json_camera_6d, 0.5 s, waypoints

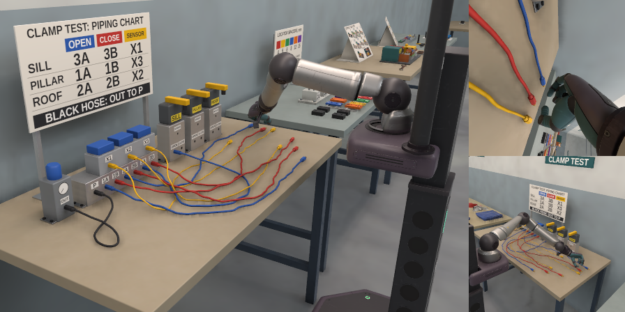R 127 -151 2111, 43 41 80, -80 -24 55, 12, tips 17 27 106, 17 66 108, 6 43 74, -10 41 66, -21 39 59. Base. Camera 671, 2 -93 -37
{"arm": {"position": [0.127, -0.151, 2.111], "rotation": [-0.415, 0.882, -0.223, -0.799, -0.237, 0.553], "gripper": 0.012, "thumb": [0.017, 0.027, 0.106], "index": [0.017, 0.066, 0.108], "middle": [0.006, 0.043, 0.074], "ring": [-0.010, 0.041, 0.066], "little": [-0.021, 0.039, 0.059]}, "base": [0.000, 0.000, 0.000]}

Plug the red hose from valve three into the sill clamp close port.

{"arm": {"position": [0.126, -0.128, 2.120], "rotation": [-0.407, 0.884, -0.231, -0.806, -0.229, 0.545], "gripper": 0.012, "thumb": [0.017, 0.028, 0.106], "index": [0.017, 0.066, 0.108], "middle": [0.006, 0.044, 0.075], "ring": [-0.010, 0.041, 0.066], "little": [-0.021, 0.039, 0.059]}, "base": [0.000, 0.000, 0.000]}
